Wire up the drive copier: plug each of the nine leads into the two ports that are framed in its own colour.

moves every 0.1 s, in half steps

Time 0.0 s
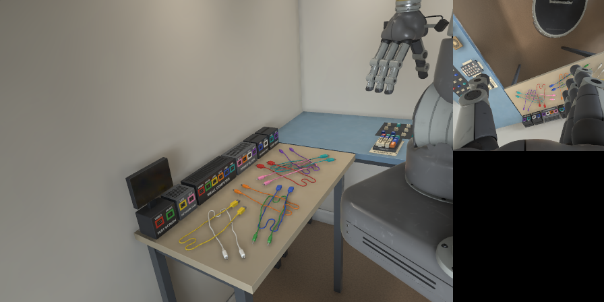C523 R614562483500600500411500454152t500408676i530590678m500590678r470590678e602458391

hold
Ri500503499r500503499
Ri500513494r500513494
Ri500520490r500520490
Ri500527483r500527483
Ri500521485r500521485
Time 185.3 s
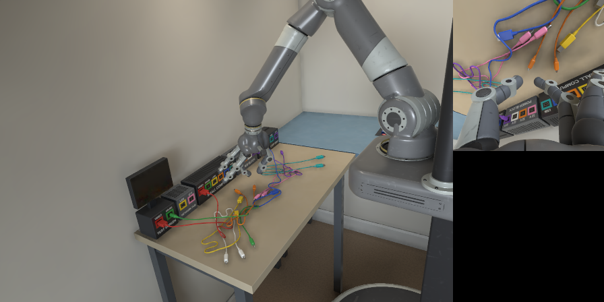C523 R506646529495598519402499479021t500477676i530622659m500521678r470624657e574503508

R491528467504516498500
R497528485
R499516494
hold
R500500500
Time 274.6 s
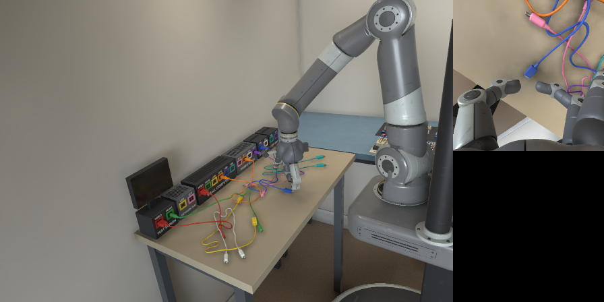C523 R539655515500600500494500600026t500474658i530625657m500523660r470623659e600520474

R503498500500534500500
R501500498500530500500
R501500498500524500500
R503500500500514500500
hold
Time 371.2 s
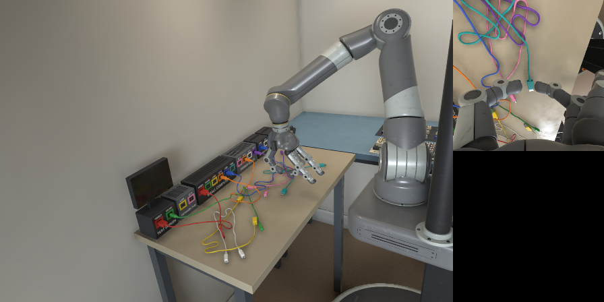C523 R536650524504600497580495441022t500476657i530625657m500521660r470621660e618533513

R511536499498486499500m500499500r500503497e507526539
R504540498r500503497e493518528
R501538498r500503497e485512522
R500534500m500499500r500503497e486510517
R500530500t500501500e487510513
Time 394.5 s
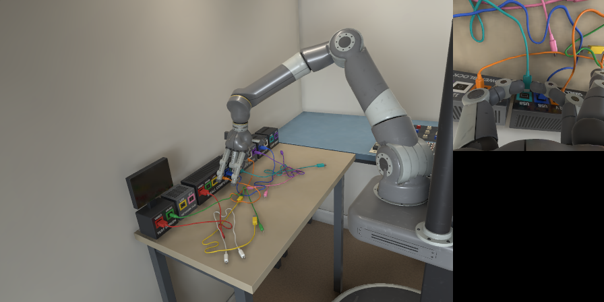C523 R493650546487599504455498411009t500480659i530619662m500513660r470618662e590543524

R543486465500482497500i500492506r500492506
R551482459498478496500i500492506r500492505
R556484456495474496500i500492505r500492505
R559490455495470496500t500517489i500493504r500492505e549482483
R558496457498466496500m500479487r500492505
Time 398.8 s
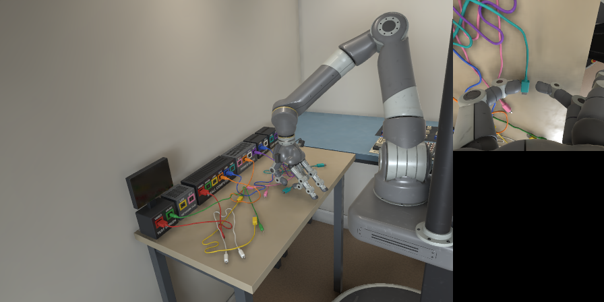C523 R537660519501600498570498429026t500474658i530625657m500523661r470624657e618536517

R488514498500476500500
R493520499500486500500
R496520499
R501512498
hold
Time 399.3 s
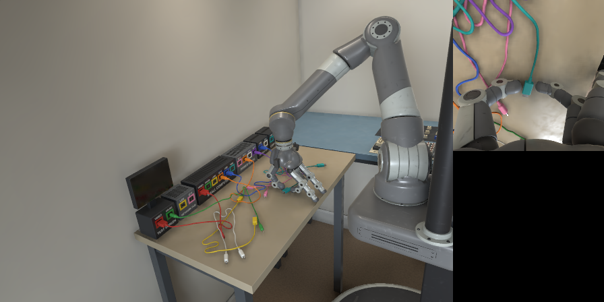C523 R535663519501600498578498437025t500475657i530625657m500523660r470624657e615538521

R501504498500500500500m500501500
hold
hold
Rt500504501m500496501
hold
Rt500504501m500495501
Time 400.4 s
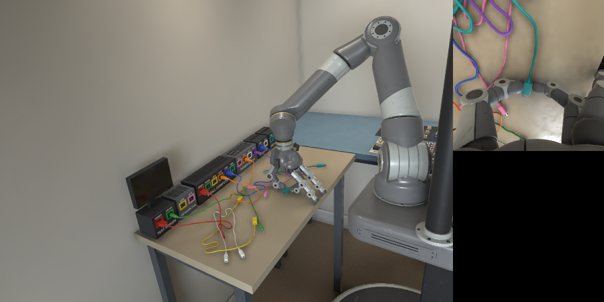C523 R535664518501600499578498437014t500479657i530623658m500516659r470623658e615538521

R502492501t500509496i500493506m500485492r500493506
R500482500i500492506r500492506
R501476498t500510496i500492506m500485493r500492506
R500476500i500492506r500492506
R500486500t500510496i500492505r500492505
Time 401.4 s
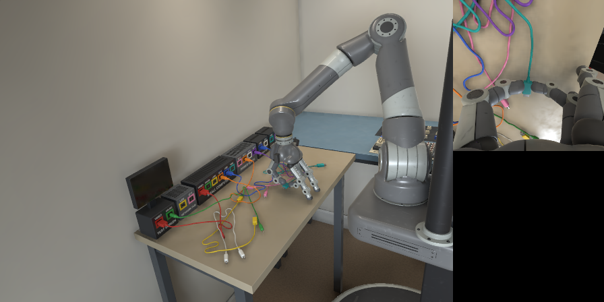C523 R535659518501600498578498437011t500480657i530599675m500515660r470600674e618536518

R500498500
R496486502500508500500
R492468507502520501500t500510495i500499500m500483491r500498501
R487450510502530501500
R483436512500538500500i500498500e504482470
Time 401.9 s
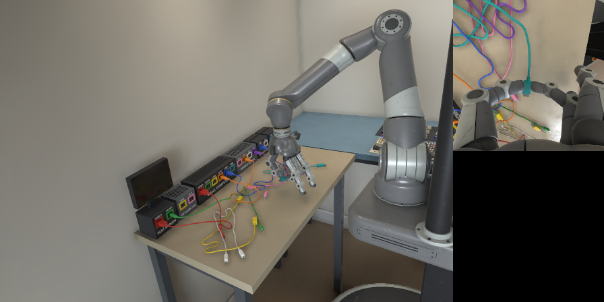C523 R533650520500600499565499424011t500480657i530597675m500514660r470597676e619534514

R479434514500544500500i500497501e499482469
R475440516501548498500
R465458521501550498500
R456478529502550501500
R448500535500552500500
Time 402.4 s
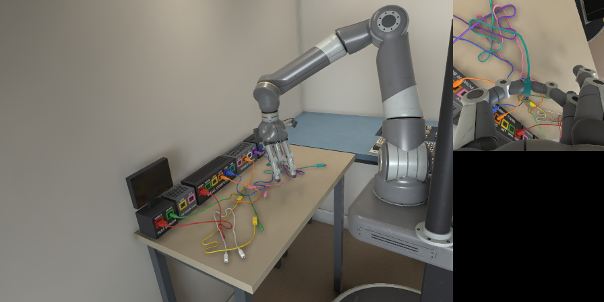C523 R524638526500600500523500403011t500480657i530595676m500514660r470597676e614530508

R441516538500556500500e444522537
R431526544500562500500e442534553
R427530549502566501500e435538553
R430530546502562501500
R437528539502552501500
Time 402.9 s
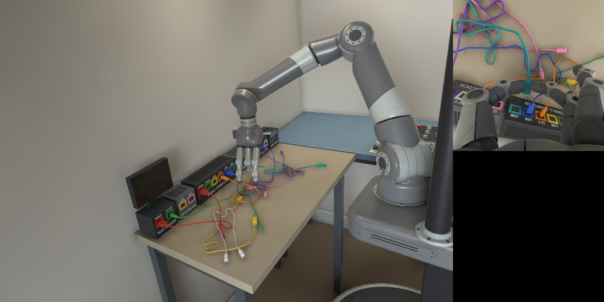C523 R505646538501600499464499407011t500480657i530595676m500514660r470597676e596539520

R446526536500536503500
R452526534500520503500
R465522528502510501500
R475516518
R487506510
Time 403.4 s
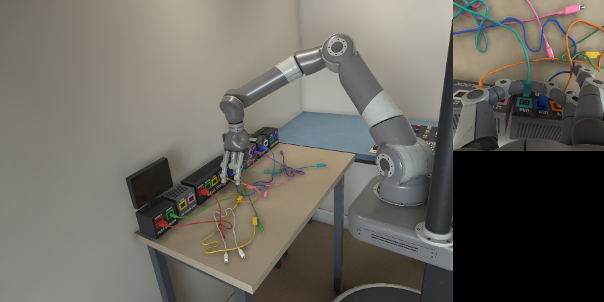C523 R494651546500600499451499413011t500480657i530595676m500514660r470597676e584547526

hold
Rt500511495m500482490r500499500
hold
hold
Ri500511494r500511494
hold
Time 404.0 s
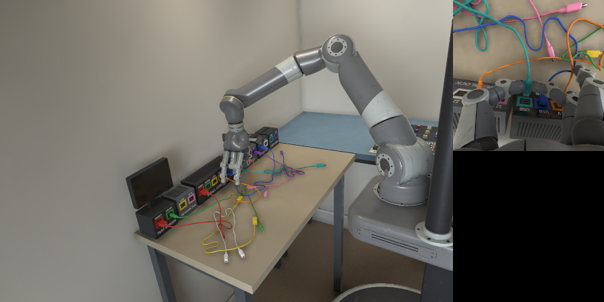C523 R494651546500600499451499413011t500481658i530597675m500514660r470598675e584547526

Ri500511494r500511494
Ri500511493r500511493
Ri500510493r500510493
Ri500510493r500510493
Ri500509494r500510492
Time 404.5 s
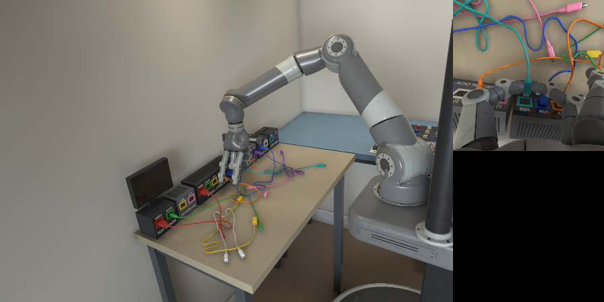C523 R494651546500600499451499413011t500481658i530614664m500514660r470616664e584547526

Rr500510492
hold
hold
R492500507502498504500
R487500513501498508500
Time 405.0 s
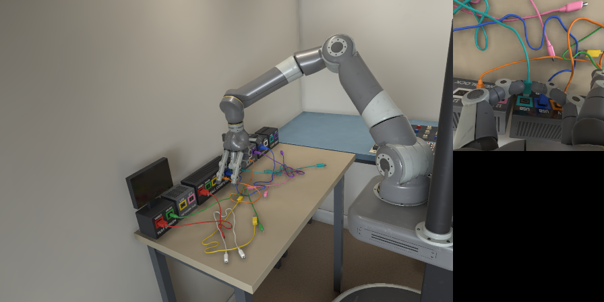C523 R493651546498600500451499413011t500481658i530620660m500514660r470626656e585547527

R487500513
R490500510500500503500
R492502504
R495500503502498501500
R493500505
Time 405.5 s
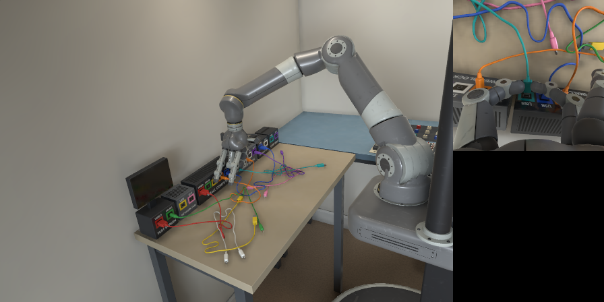C523 R491651548495600500452498412010t500481658i530620660m500514660r470626656e584548528

R492500507500498500500
hold
R497500503
hold
R499502502
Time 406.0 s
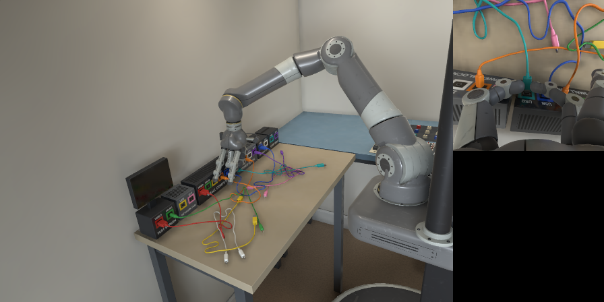C523 R490651549495600500453498412009t500480658i530620660m500513660r470626656e584549528

hold
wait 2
R505500497t500507497i500501499m500493497r500497502
R513498490t500512494i500495504m500485492r500494505
R518496487t500516491i500492506m500478486r500493506
R523494485500498500500r500492506
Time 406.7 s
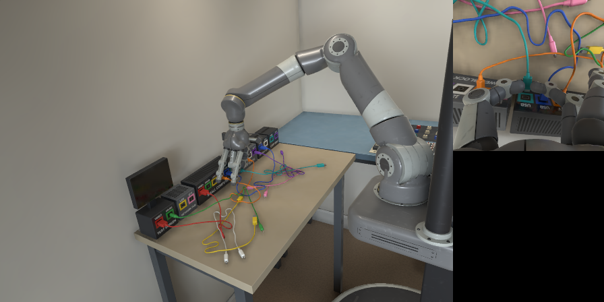C523 R493651547495600500453498412009t500481659i530615664m500513660r470620661e586547527

R533492475502490501500t500516490i500492505m500477485r500492506e533482491
R542488464500482503500i500492505r500492506
R551482459499476504500i500492505r500492505
R554482456499472504500i500492505r500492505
R555488454500470503500i500492505r500492505
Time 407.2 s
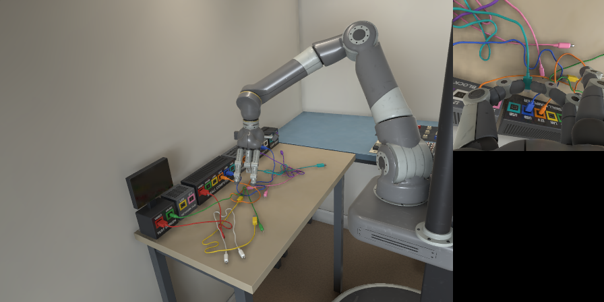C523 R506647536492600499473497404009t500481659i530604672m500513660r470607670e599539521

R555496454499468502500i500491504r500492505
R554506459497466500500i500493503r500492504
R553516466498464499500i500495502r500493504
R549524468498462499500r500494503
R546526468498460499500e535504508
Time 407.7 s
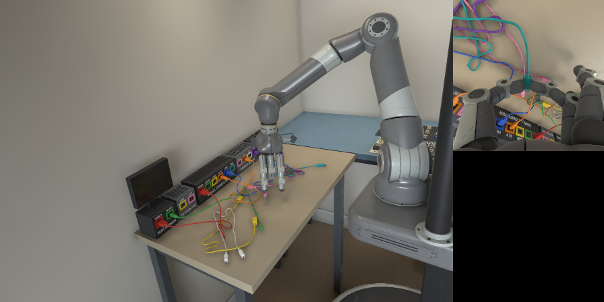C523 R521651526492600496508497400009t500481659i530595676m500513660r470596676e611535516

R548526469498460499500e535506508
R548526469501462498500e532506505
R545524470501464498500e529504505
R539524475501468498500
R525526484498480499500
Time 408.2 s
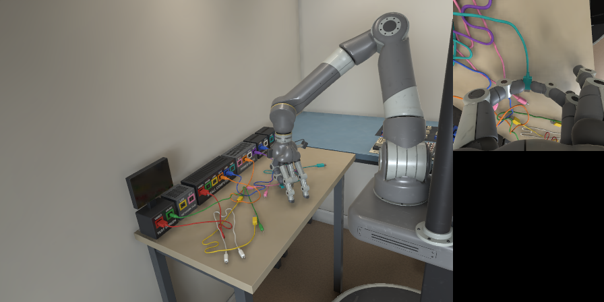C523 R533658518494600495541498409009t500481659i530595676m500513660r470595676e620536517

R512528492498490499500
R504526495
R500520497
R501518498
hold
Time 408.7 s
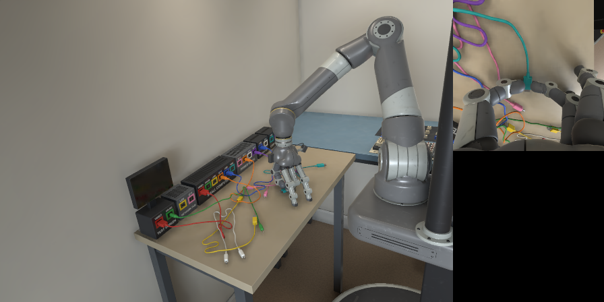C523 R533661517497600492544494410009t500481659i530596675m500514660r470595676e618538521

R503514497
hold
Rt500512493m500482489
Rt500504498i500499500m500493497
Rt500499500i500500501m500501500
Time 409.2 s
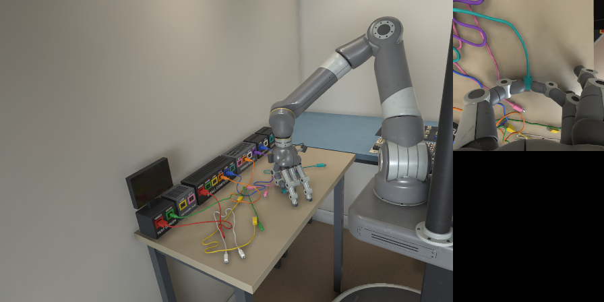C523 R533662517497600491544493410009t500481658i530596675m500514661r470595676e618539522

R501512498t500497500i500500501m500502499
Rt500496501i500500501m500504500
Rt500495500i500499500m500505500
Rt500495500i500510495m500507500r500512493
Rt500497500i500516491r500515492
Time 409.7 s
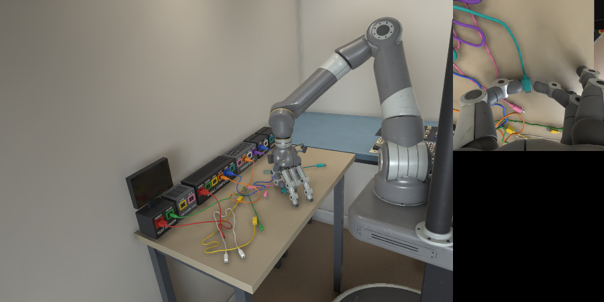C523 R533662517497600491544493410021t500476658i530604672m500520660r470601673e617539522

R501506498t500499500i500526483m500503500r500527482
R502494501i500521484
R505484504506498502500
R514484508504492498500i500502498
R520486511504486495500
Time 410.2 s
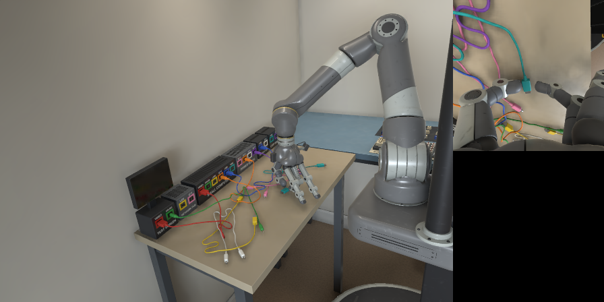C523 R535660518497600495547497412023t500475658i530624657m500522660r470624657e620537519

R522490510505484494500
R521492509505484494500
R513496506502490494500
hold
R499500502
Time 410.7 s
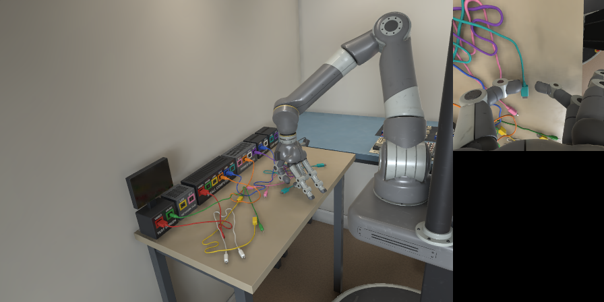C523 R539659520502600498555497417023t500475658i530623659m500522660r470624657e621536517

hold
hold
R494504501500492500500
R487510503500484500500
R487516503500486500500
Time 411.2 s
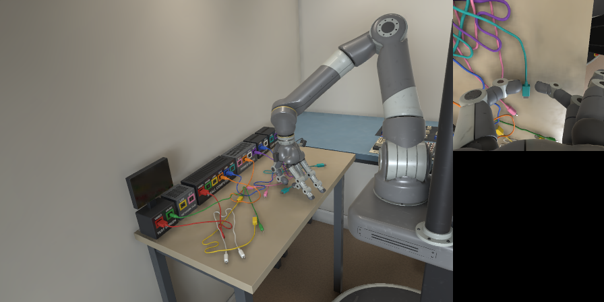C523 R537660520502600498561497421023t500475658i530623659m500522660r470624657e619537519

R492518501498490499500
R496518502
R499518502
hold
hold
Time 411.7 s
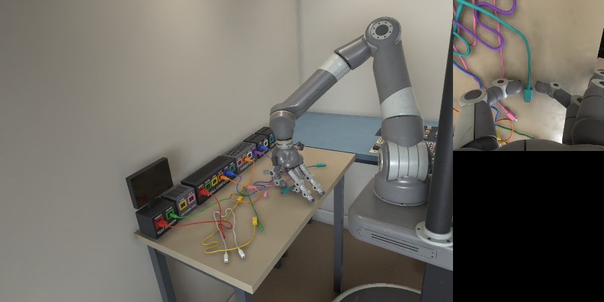C523 R537663521502600497564496423023t500476657i530623659m500522660r470624657e617539522

R501504498500500500500
hold
hold
Rt500504501i500502498m500495500
hold
Rm500495500
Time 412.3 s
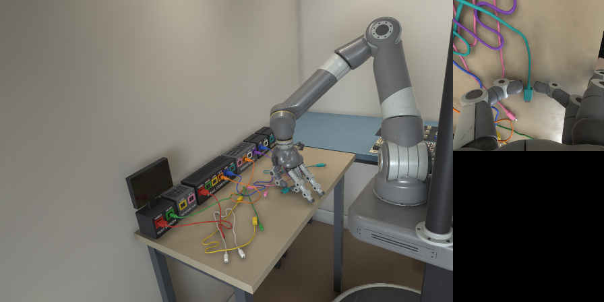C523 R536663521502600498564497423017t500478657i530622659m500519660r470624657e617539522

Rt500503501m500495500
Rm500495500
Rt500503501m500495500
Rt500503500m500495499
Rt500504500m500495499
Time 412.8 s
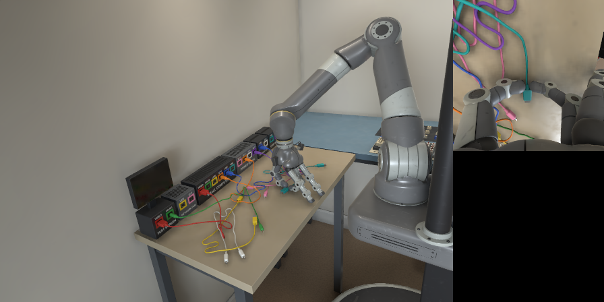C523 R536663521502600498564497423006t500482658i530622659m500512660r470624657e617539522

Rt500504500m500495500
hold
Rt500504501m500495501
Rm500495500
Rt500504501
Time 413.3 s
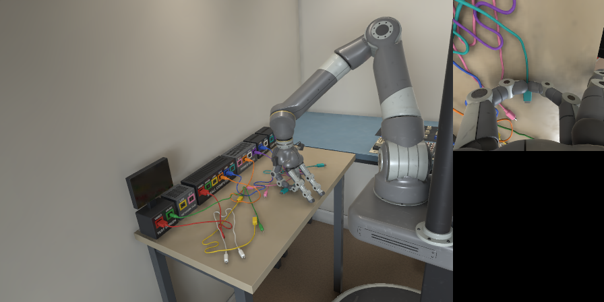C523 R537663521502600497564497423000t500486658i530622659m500507661r470624657e617539522

R500502500t500500499m500498499
R500494500t500506496i500500499m500488493r500497503
R500484500t500512492i500497503m500479486r500493506
R501476498t500513492i500493506m500479485r500493506
R501476498t500510495i500491507m500485490r500492506
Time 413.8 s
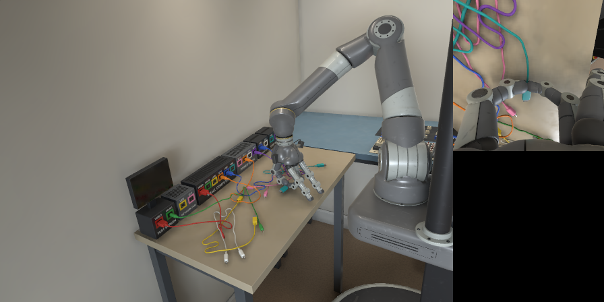C523 R537660520502600497564496423000t500487658i530618663m500506661r470619662e618537520

R500486500t500508496i500491506m500487492r500492506
Ri500494504r500492506
Ri500496502r500492505
Ri500494504r500492505
Ri500493504r500494504
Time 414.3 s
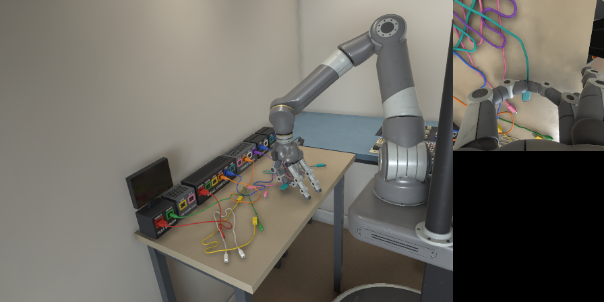C523 R537658520502600497564496423000t500487658i530607671m500506661r470606671e619537519

Rr500494504
R499498502500502500500r500496502
R495484503500510500500i500497501r500499500
R491466505502522501500i500497501
R487446507503534503500i500497501r500498501
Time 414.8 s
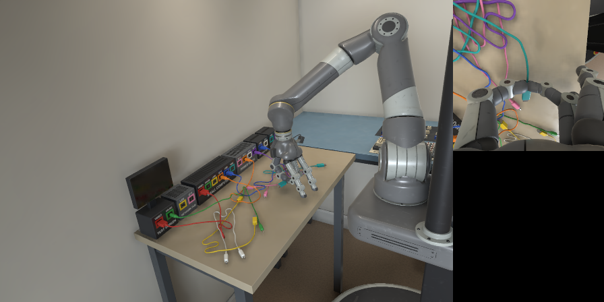C523 R536654521502600498557497418000t500487658i530599674m500506661r470602673e619535517

R481434511503544503500t500509495i500496502m500485491r500496502
R473438514500550503500t500511494m500483489
R466452516496552505500t500512492i500497501m500481486
R458474523494552508500t500514491m500478484r500498501
R450496527493554512500t500515490m500476482
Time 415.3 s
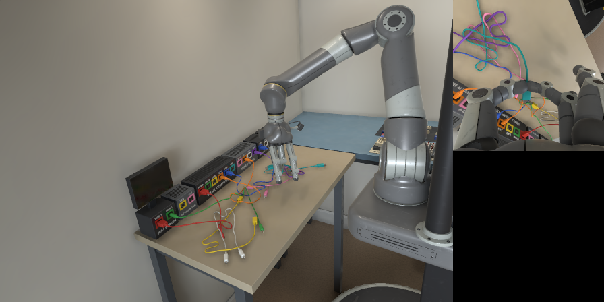C523 R527640526496600497513497401000t500487658i530594676m500506661r470598675e618531509

R438514532492562519500t500517489m500474480
R430524536492570522500r500499500
R430524536495566522500
R434524534498558522500r500499500
R442524533501544518500r500498501
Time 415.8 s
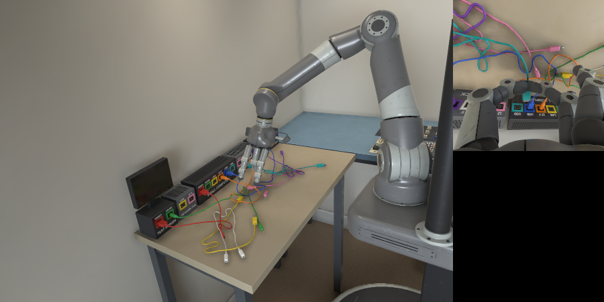C523 R508646535477597499454488412000t500487658i530594676m500506661r470596676e609533514

R451526532501526511500
R461522525502512507500
R473518517
R488508508
Rt500515490m500475482
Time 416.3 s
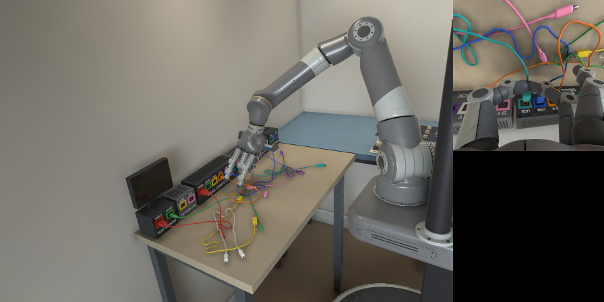C523 R499651541472596503444486418000t500487658i530594676m500506661r470594677e602536518

R500500500t500512493i500497501m500480487r500497501
Rt500509495i500496502m500485491
Rt500508495i500498501m500486491
Ri500501500r500501500
Ri500508496r500509496
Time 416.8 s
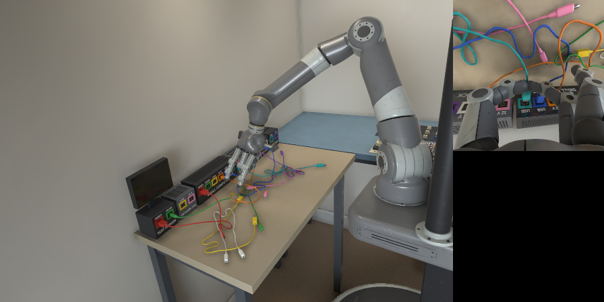C523 R499651541471596503444486418000t500487659i530592677m500506661r470592677e602536518

Ri500516492r500516492
Ri500515492r500515492
Ri500515491r500515491
Ri500514490r500514490
Ri500514489r500513490
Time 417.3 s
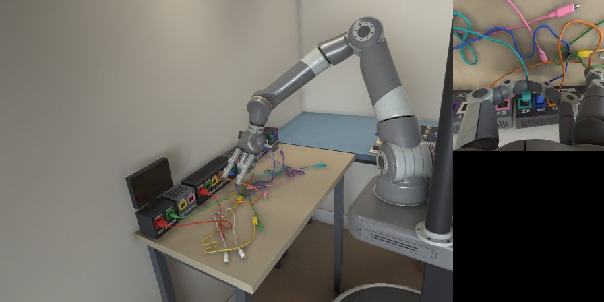C523 R499651541471596503444486418000t500487659i530613666m500506661r470615665e602536518

Ri500511492r500510491
Rr500508493
Ri500504496
hold
Ri500503497
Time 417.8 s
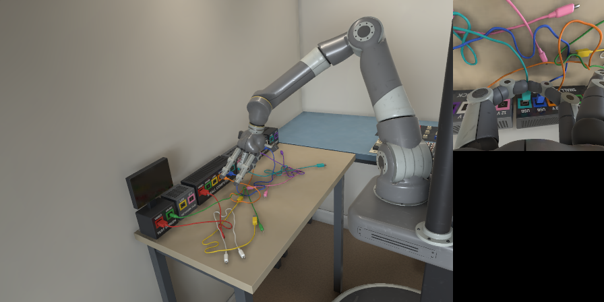C523 R499651541471596503444486418000t500487659i530623659m500506661r470627655e602536518

hold
hold
R495500506495500496500i500504496
R490502510489498494500
R487504513486498492500
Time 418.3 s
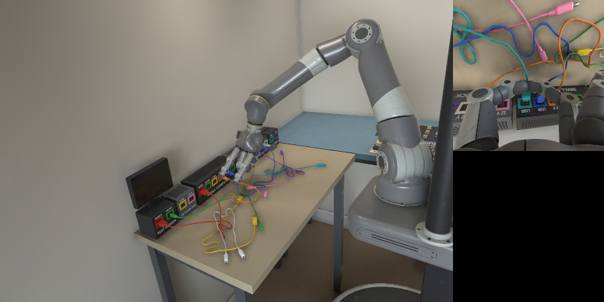C523 R498651542473596499445484418000t500487659i530625657m500506661r470627655e601539521

R487502513486498492500
R487500510487496494500
R490502510488498496500
R493502505493500497500
hold
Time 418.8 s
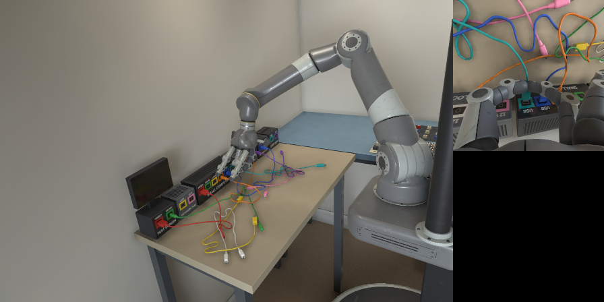C523 R495652545479597488445478419000t500487659i530625657m500506661r470627655e597546529

hold
hold
hold
R499500502503498497500
R497498503504496495500
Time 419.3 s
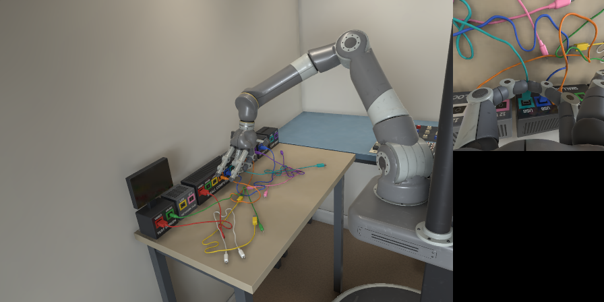C523 R495652545481597489446480419000t500487659i530625657m500506661r470627655e596546529

R494498501504496495500
R496500502
R495500503501500498500
R495500503
R493500505
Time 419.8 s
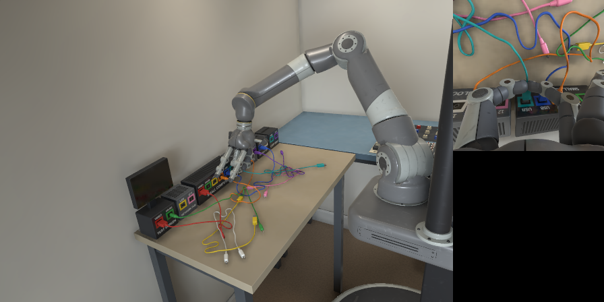C523 R494652545483598490446482418000t500487659i530625657m500506661r470627655e594546529

R493500505
hold
R495500503
hold
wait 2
R499500502
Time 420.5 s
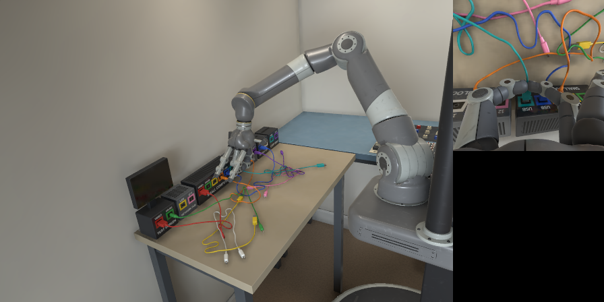C523 R494652546483598490446482418000t500487658i530625657m500506661r470627655e593546529

R500500500
R501500498499500502500
hold
R499500502
R496502502
